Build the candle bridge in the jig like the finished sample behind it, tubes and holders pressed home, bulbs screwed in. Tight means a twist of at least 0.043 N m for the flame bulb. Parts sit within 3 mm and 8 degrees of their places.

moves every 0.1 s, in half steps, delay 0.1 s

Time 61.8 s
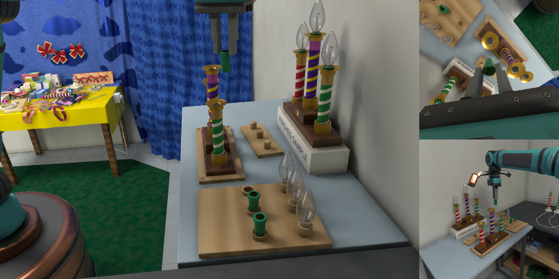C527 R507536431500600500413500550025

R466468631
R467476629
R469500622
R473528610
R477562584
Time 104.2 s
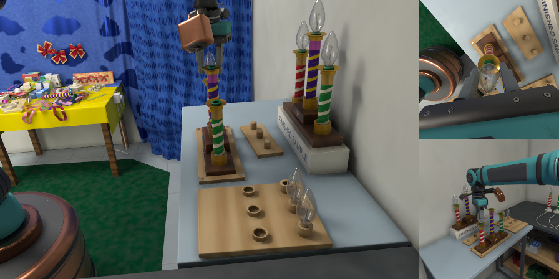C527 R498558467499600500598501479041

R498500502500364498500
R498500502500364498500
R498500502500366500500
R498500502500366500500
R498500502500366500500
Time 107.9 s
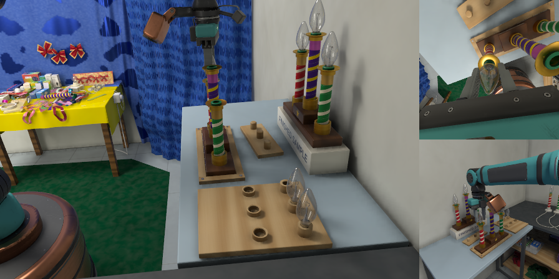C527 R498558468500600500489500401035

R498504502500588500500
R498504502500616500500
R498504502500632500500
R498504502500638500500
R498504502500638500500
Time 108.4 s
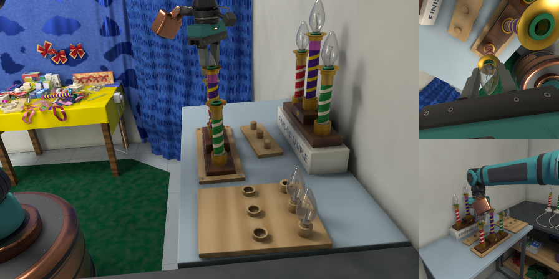C527 R498558468500600500433500426035

R498504502500638502500
R498502502500638502500
R498502502500638500500
R498502502500638500500
R498502502500638500500
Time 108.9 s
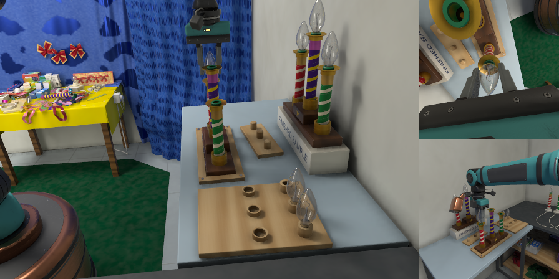C527 R498558467500600500401500517035

R498502502500638500500
R498502502500638500500
R498502502500638500500
R498502502500638500500
R498502504500636500500
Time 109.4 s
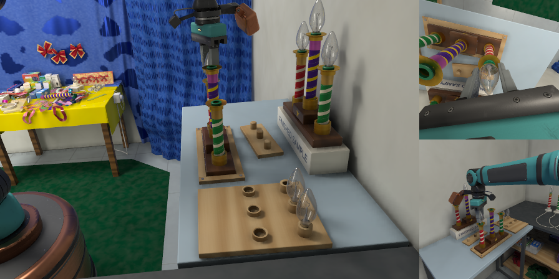C527 R498558467500600500461500592035

R498502504500636500500
R498502504500636500500
R498500502500638500500
R498500502500638500500
R498500502498638500500
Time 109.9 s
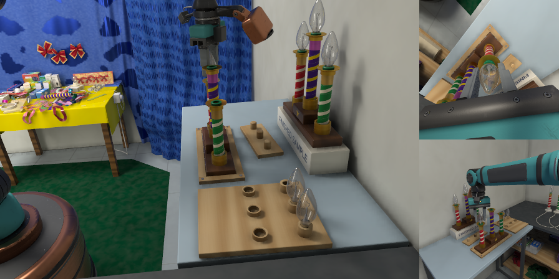C527 R498558467500600500556500583035

R498500504498638500500
R498500504498638500500
R498500502500638500500
R498500502500638500500
R498500502500636500500
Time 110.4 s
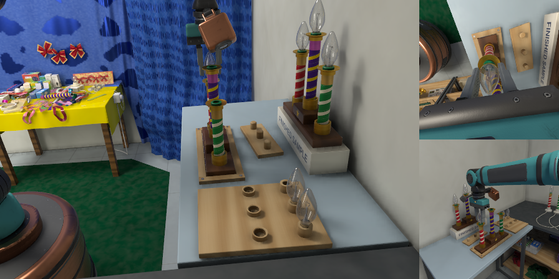C527 R498558467500600500600500497035

R500500502500636500500
R500500502500636500500
R498500502500626500500
R498498502500604500500
R498498502500574500500
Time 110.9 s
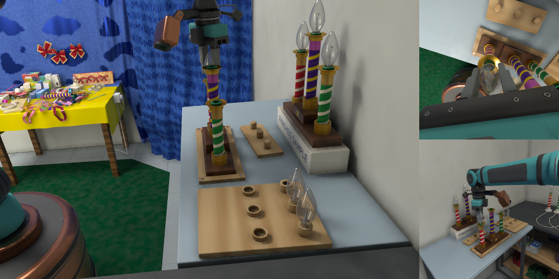C527 R498558467500600500553500415035

hold
hold
R498498502500504500500
hold
hold
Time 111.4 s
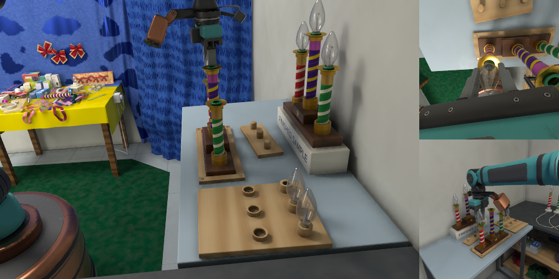C527 R498558467500600501523500403035

R498498502498500500506
hold
hold
R498502502500500500500
R498502502500496500500
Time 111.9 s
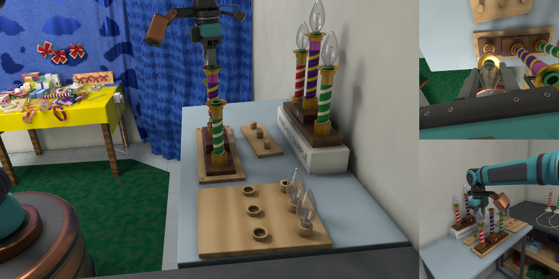C527 R498558467500600500522500403041

R498502502500470500500
R498500502500440500500
R498500502500408500500
R498500502500388500500
R498502502500376500500
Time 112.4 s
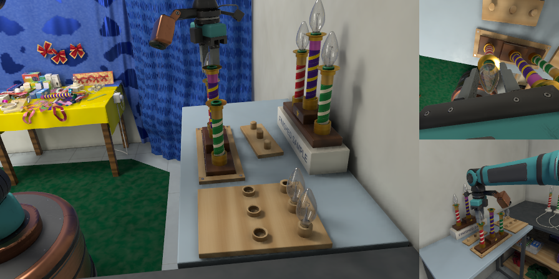C527 R498558467500600500555500417041

R498502504500372500500
R498500504500370500500
R498500502500370498500
R498500502500370498500
R498500502500370498500
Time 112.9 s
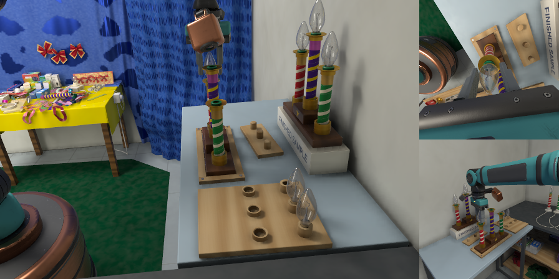C527 R498558468499600500600501495041

R498500502500370498500
R498500502500370498500
R498500502500370500500
R498500502500370500500
R498502502500370500500
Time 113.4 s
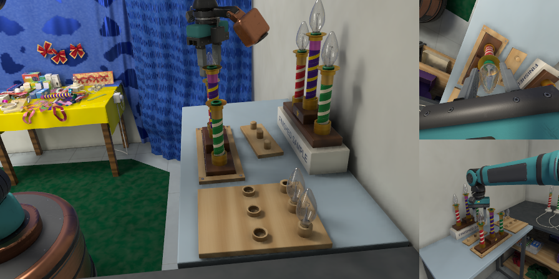C527 R498558468499600500562500578041

R498502502500370498500
R498500502500370498500
R498500502500372498500
R498500502500390500500
R498500502500412500500
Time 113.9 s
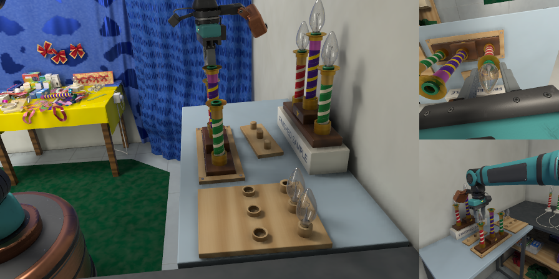C527 R498558468500600500474500596041

R498500502500446500500
hold
hold
R498500502502498500497
hold
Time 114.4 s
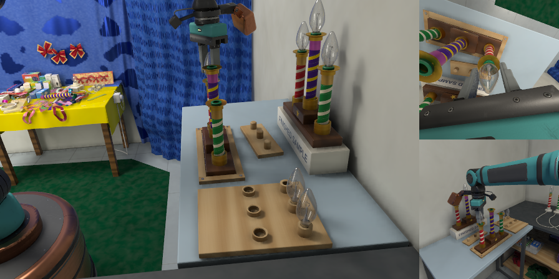C527 R498558468500600500445500583041

R498500502500500500497
hold
R498502502500500500497
hold
R500502502500502500500
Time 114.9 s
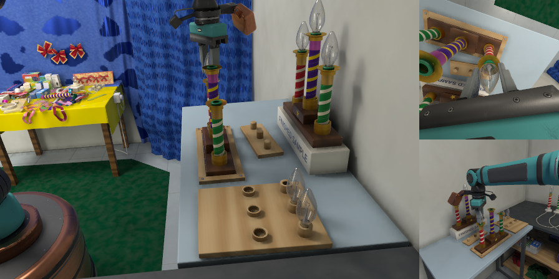C527 R498558467500600500445500583035

R500502502500516500500
R498502502500536500500
R498502502498568500500
R498502502498596500500
R498502502498616500500
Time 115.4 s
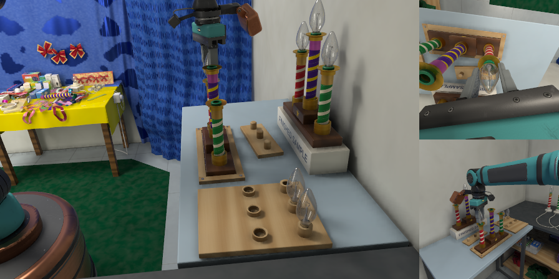C527 R498558467500600500467500594035

R498502502500624500500
R498502502500626500500
R498502502498624500500
R498502502498612500500
R498502502498598500500
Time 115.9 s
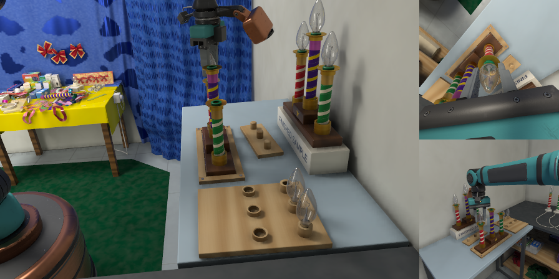C527 R498558467500600500552500585035

R498502502498584500500
R498502502498576500500
R498502502498566500500
R498502502500554500500
R498502502500536500500
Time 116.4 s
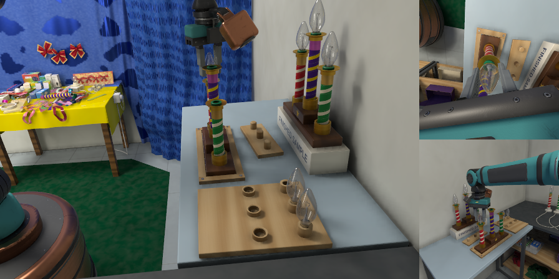C527 R498558467500600500591500542035

hold
hold
hold
hold
R498500502500500500516
hold
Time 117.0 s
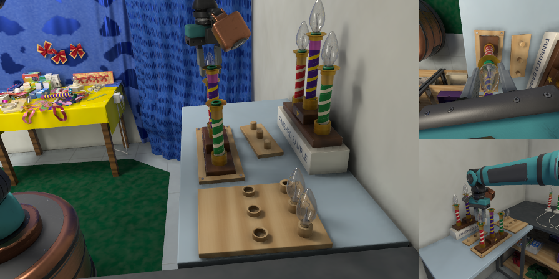C527 R498558467500600500595500532034

hold
hold
R498498502
R498482502500494500500
R498460502500486500500
R498428502500470500500
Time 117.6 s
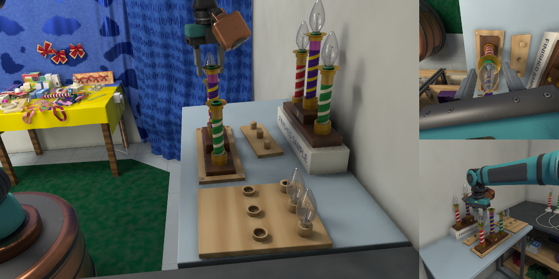C527 R498558467500600500595500532050

R500400496500452500500
R504386482500438500500
R508386461500430500500
R515410431500424500500
R524440404500420500500
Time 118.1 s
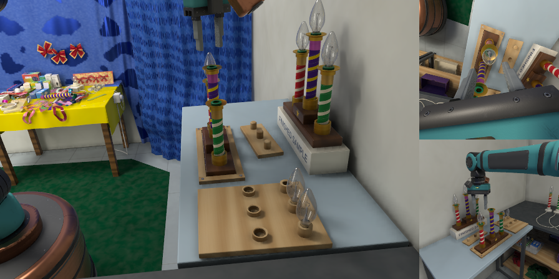C527 R499538465500600500579500562050

R528478382500416500500
R531504373500412500500
R531522371500408500500
R535528371498406498500
R539532373498404498500
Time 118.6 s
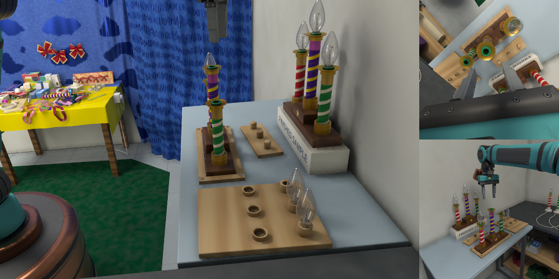C527 R505533441500600500528500596050

R543532374500404498500
R547532374500404500500
R553534377500404500500
R559532379498404500500
R562534384498404500500
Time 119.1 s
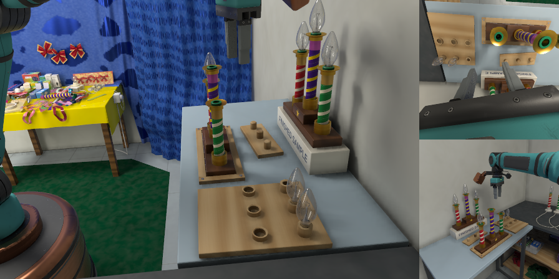C527 R515539415500600501460500592050

R564536384498404500500
R566540388500406500500
R563554394500408500500
R558572403500412500500
R546594422500414500500
